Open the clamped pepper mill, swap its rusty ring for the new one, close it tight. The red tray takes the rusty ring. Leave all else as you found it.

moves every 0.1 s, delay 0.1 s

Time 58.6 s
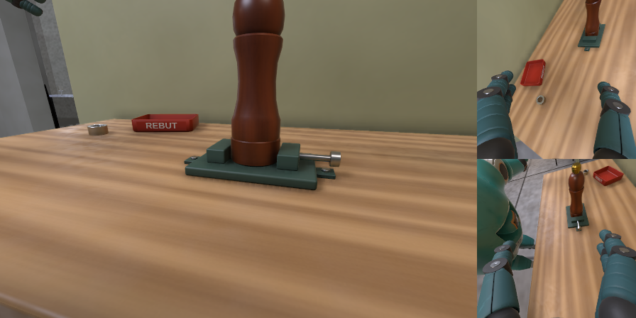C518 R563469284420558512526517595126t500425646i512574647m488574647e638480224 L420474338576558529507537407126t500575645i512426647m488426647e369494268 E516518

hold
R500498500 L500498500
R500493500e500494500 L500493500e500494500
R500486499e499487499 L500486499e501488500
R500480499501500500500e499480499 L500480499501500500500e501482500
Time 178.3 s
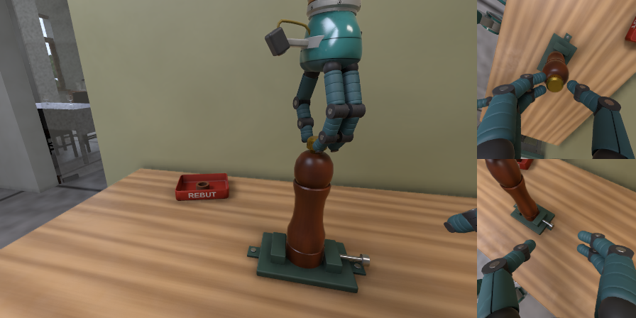C519 R566533300472575560591501541066t500458646i512541646m488541646e625501205 L529518327500600500466500594032t500525645i512476646m488476647e457470308 E520519

L500500499500445500500
L499500499500445501500e500498500
L499500499500444501500
L500500500500445500500
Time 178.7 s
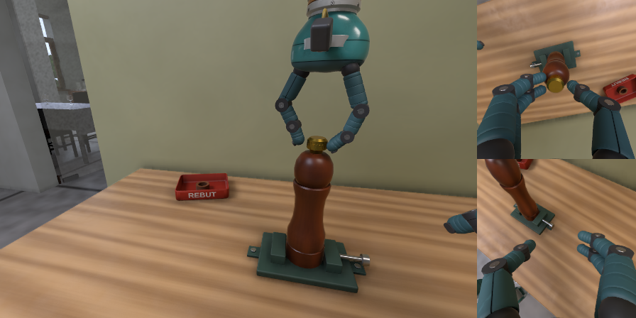C519 R566533300472575560591501541066t500458646i512541646m488541646e625501205 L529518327500600500408500539032t500525645i512476646m488476647e457470308 E520519

L500500499501445500500
L500500499501445500500e499498500
L500500499500445500500
L501500500500444500500
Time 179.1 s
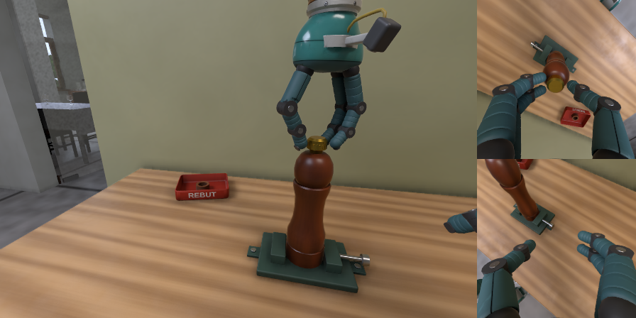C519 R566533300472575560591500541066t500458646i512541646m488541646e625501205 L529518326500600500409500459032t500525645i512476646m488476647e457470308 E520519

L501501499500445500500
L501500499500445500500e500499500
L500500500500445500500
L501499500501445501500
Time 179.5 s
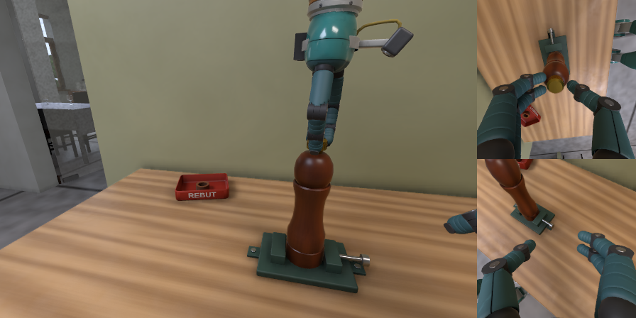C519 R566533300472575560591501541066t500458646i512541646m488541646e625501205 L529519326500600500467500405032t500525645i512476646m488476647e457470308 E520519

L501500500500445501500
L501500500500445500500e500499500
L500501500500456500500
L500500500501479500500
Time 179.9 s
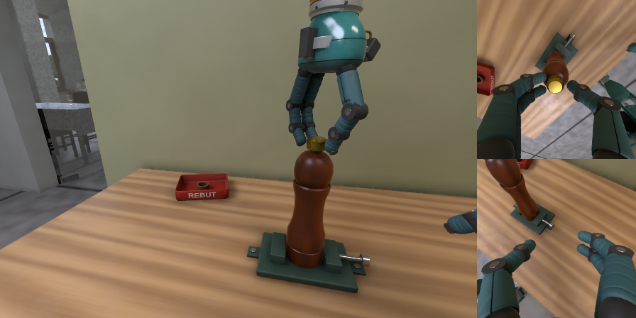C519 R566534300472575560591501541066t500458646i512541646m488541646e625501205 L529519326500600500545500411032t500525645i512476646m488476647e458470308 E520519

hold
L500499500500500500500
hold
Lt500495500i500505500m500506500
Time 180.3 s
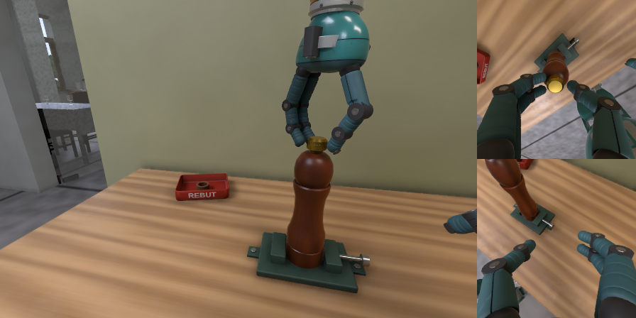C519 R566533300472575560591501541066t500458646i512541646m488541646e625501205 L529518326500600500554500416032t500525645i512476646m488476647e458470308 E520519

hold
Lt500495500
Lt500495500i500505500m500506500
Lt500495500i500505500m500506500
Lt500501500m500501499
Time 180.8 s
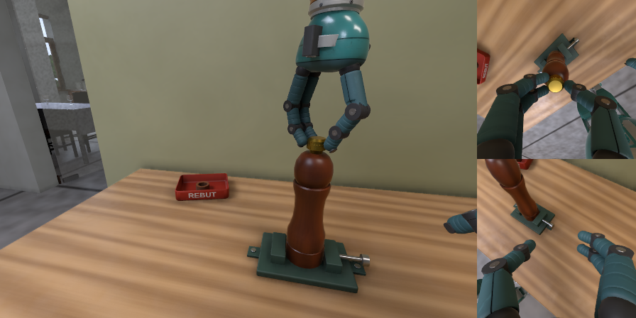C519 R566533300472575560591501541066t500458646i512541646m488541646e625501205 L529518326500600500554500416021t500519646i512482647m488482647e458470308 E520519

Lt500488495i500508497m500510496
Lt500476488i500517492m500519491
Lt500467481i500524488m500526487
Lt500469482i500523489m500526488
L500500500500512500500
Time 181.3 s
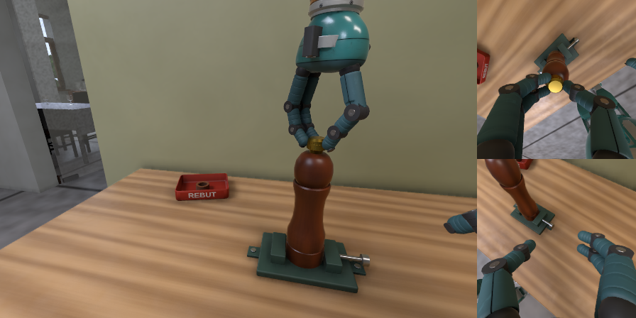C519 R566533300472575560591501541066t500458646i512541646m488541646e625501205 L529518326500600500554500416016t500517644i512484646m488484646e458470308 E520519

L500500500500534500500
L500499500500549500500t500470484
L499499500499555500500
L499500500499556500500e498498501
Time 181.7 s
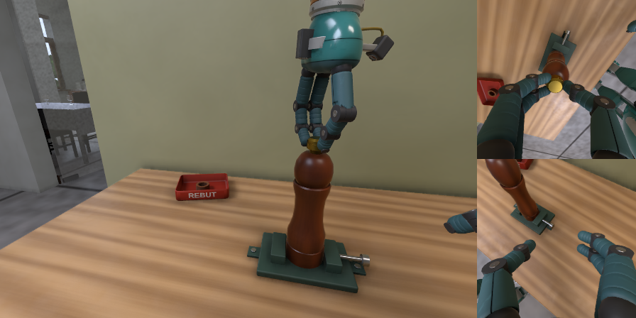C519 R566533300472575560591501541066t500458646i512541646m488541646e625501205 L529519326500600501505501400016t500517644i512484646m488484646e458471308 E520519

L499500501499555499500
L499499501499556499500
L500499501500556500500
L500500501500555500500
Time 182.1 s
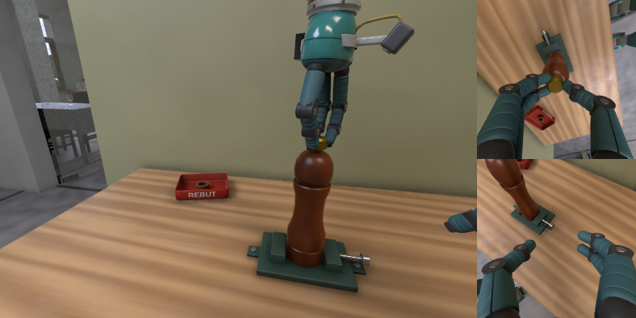C519 R566533300472575560591501541066t500458646i512541646m488541646e625501205 L529518326500600500430500429016t500517644i512484646m488484646e457470309 E520519

L500500501499555500500e500497499
L500500501499555500500
L500500501500556500500
L500500501500543500500
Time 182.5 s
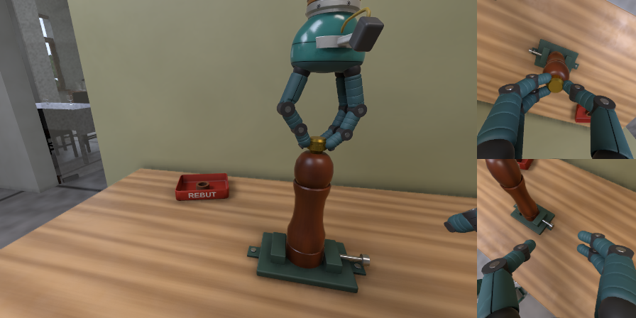C519 R566533300472575560591500541066t500458646i512541646m488541646e625501205 L529519327500600500400500502016t500517644i512484646m488484646e457470308 E520519

L500500501500522500500
hold
hold
L501500501500523500500
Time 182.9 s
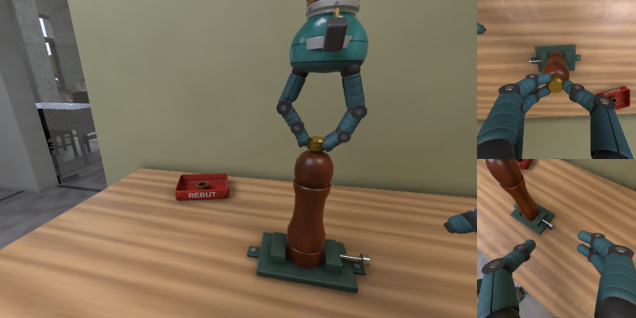C519 R566533300472575560591501541066t500458646i512541646m488541646e625501205 L529519327500600500405500531016t500517644i512484646m488484646e457470309 E520519

L501500501500542500500
L501500501500533500500
hold
Li500525489m500522490
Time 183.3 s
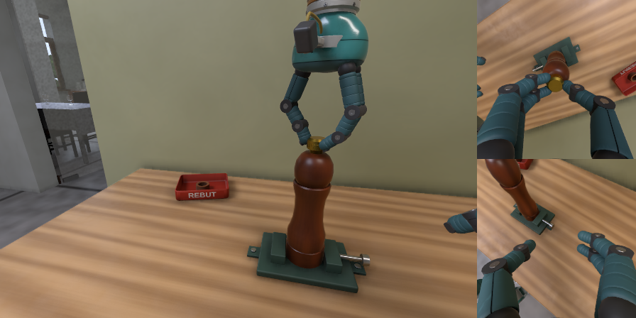C519 R566533300472575560591501541066t500458646i512541646m488541646e625501205 L529518327500600500425500566015t500517644i512483646m488486646e457471308 E520519

hold
L499500500500504500500
L500500500500524500500e500496500
L500500500500541500500
L499500499500532500500
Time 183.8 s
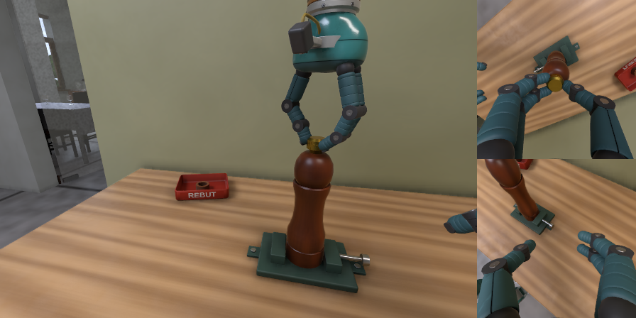C519 R566533300472575560591501541066t500458646i512541646m488541646e625501205 L529518327500600500435500576015t500517644i512482646m488486646e457470308 E520519

Li500528487m500519491
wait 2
Lt500484493i500515494m500509496
Lt500499500i500501500m500500499
Lt500501500i500499500m500498500
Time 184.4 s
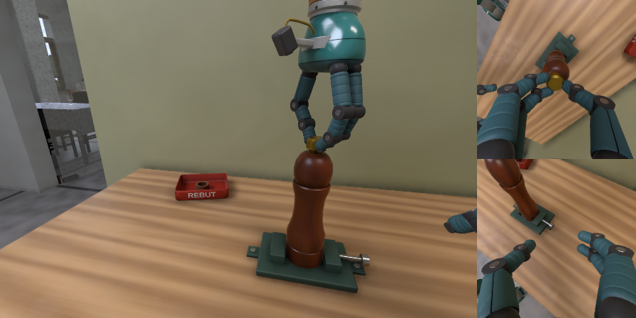C519 R566533300472575560591501541066t500458646i512541646m488541646e625501205 L530518327501600500458500591015t500517644i512481647m488489645e458470308 E520519

Lt500503500i500498500m500498500
L497500499t500503500i500497500m500497500
Lt500508500i500493500m500489500
Lt500512500i500492500m500485500
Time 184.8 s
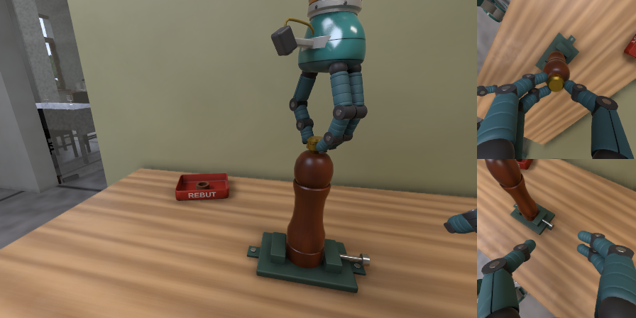C519 R566533300472575560591501541066t500458646i512541646m488541646e625501205 L529518327500600500459500591023t500521645i512478647m488484646e458470308 E520519

Lt500508501m500484500
Li500497500m500492501
Lm500499501
L500497500m500502500
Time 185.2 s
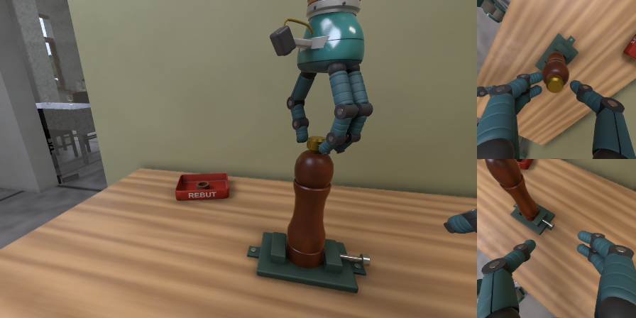C519 R566533300472575560591501541066t500458646i512541646m488541646e625501205 L529518327500600500459500591043t500530646i512471647m488469647e457470308 E520519

L500491500m500502500
L500483500
L498476500
L490475500
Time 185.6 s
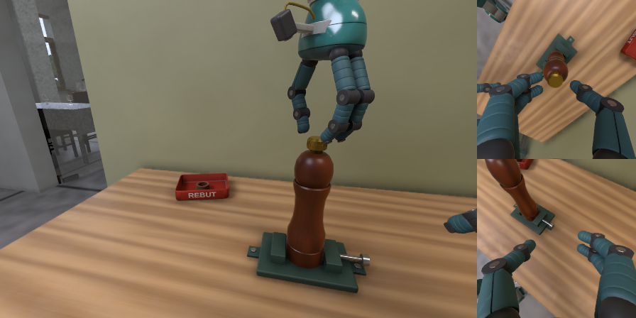C519 R566533300472575560591501541066t500458646i512541646m488541646e625501205 L529513327500600500459500591042t500530646i512471647m488471647e458468308 E520519

L477479500
L464483500
L455487500e457493504
L455490500e456489501
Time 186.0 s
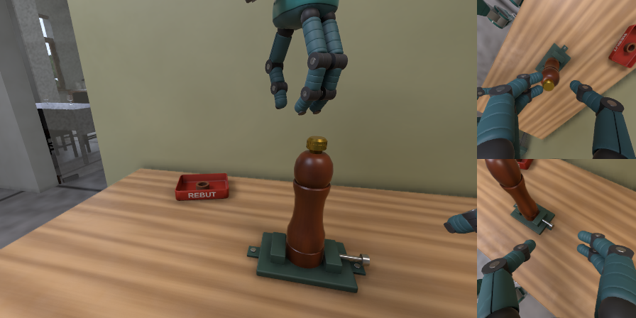C519 R566533300472575560591501541066t500458646i512541646m488541646e625501205 L518505327500600500459500591042t500530646i512471647m488471647e449464309 E520519

L460492500e460485498
L469493499e470489497
L479495500e481495498
L488497500
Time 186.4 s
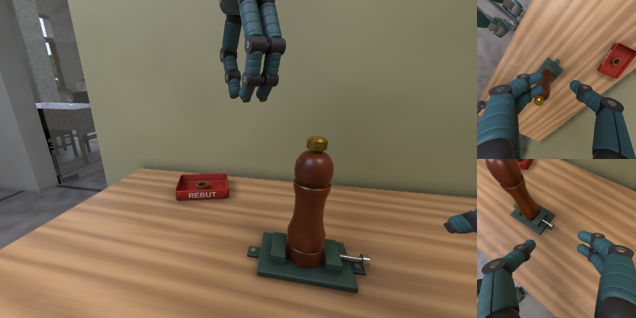C519 R566533300472575560591501541066t500458646i512541646m488541646e625501205 L502501327500600500459500591042t500530646i512471647m488471647e432459309 E520519

hold
hold
hold
hold
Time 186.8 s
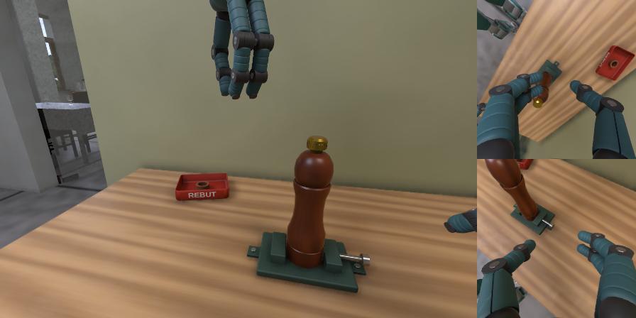C519 R566533300472575560591501541066t500458646i512541646m488541646e625501205 L500501327500600500459500591042t500530646i512471647m488471647e429459309 E520519

hold
hold
L500501500
hold
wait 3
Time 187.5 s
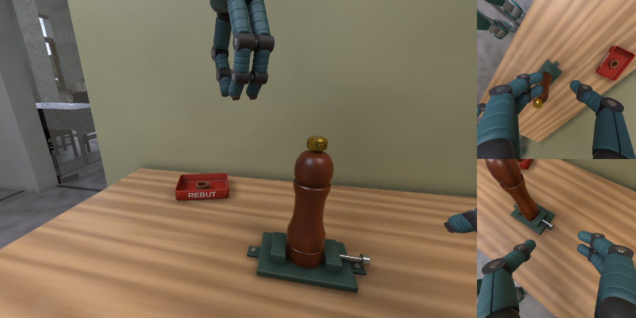C519 R566533300472575560591501541066t500458646i512541646m488541646e625501205 L500501327500600500459500591042t500530646i512471647m488471647e429459309 E520519

hold
hold
hold
hold
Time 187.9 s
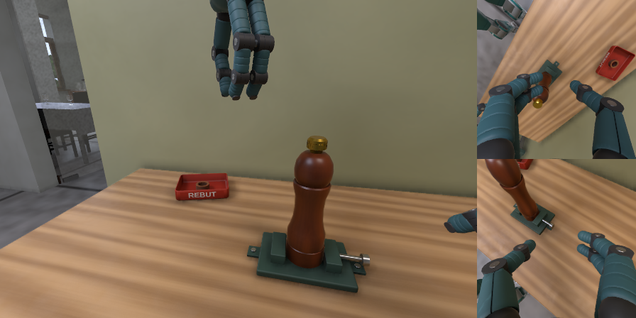C519 R566533300472575560591501541066t500458646i512541646m488541646e625501205 L500501327500600500459500591042t500530646i512471647m488471647e429459309 E520519

hold
hold
hold
hold
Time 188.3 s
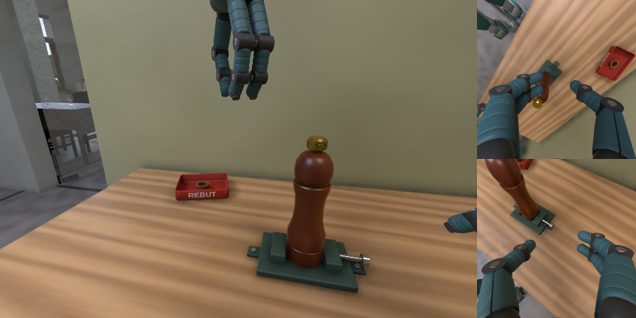C519 R566533300472575560591501541066t500458646i512541646m488541646e625501205 L500501327500600500459500591042t500530646i512471647m488471647e429459309 E520519

done
